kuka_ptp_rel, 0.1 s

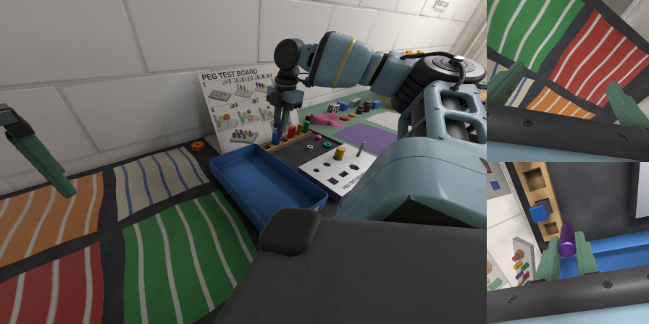R joints 41 106 1 94 106 -96 -67, 408 -581 119, 0 0 -100, -94 34 0, 20. L joints 155 11 -82 88 120 -103 82, 432 -2 239, 0 0 -100, 0 100 0, 110. Torso joints 294. Base. Head -54 37. Camera 198 -71 368, 46 -65 -60, -81 -58 0

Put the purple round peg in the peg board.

R: PTP_REL {A1 6.33, A2 2.35, A3 -7.51, A4 2.27, A5 1.64, A6 1.82, A7 -0.51}
R: GRIP(0.0)
L: PTP_REL {A1 0.03, A2 0.05, A3 0.03, A4 0.06, A5 0.03, A6 -0.01, A7 0.03}
